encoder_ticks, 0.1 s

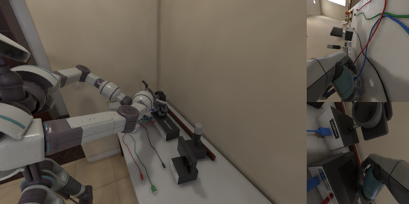R joints 80 -19 -89 43 27 -80 38, 789 268 85, 11 -58 -81, 94 32 -10, 0, tips 22 48 131, 30 67 131, 9 56 77. L joints 76 70 -101 104 55 -2 -39, 662 337 34, 72 7 -69, -16 99 -6, 9, tips 24 -38 134, 26 -79 135, 9 -55 93. Torso joints 557. Base. Camera 362 -609 805, 30 81 -51, 94 -35 -1
2962,1837,1032,2533,2352,1134,2476,0,22,48,131,30,67,131,9,56,77,2907,2849,902,3234,2672,2028,1599,9,24,-38,134,26,-79,135,9,-55,93,557,0,0,2048

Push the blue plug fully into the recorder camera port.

2961,1829,1031,2510,2355,1138,2466,0,23,52,130,30,70,134,9,55,83,2915,2843,895,3229,2675,2029,1600,1,24,-43,133,27,-74,135,8,-54,93,557,0,0,2048
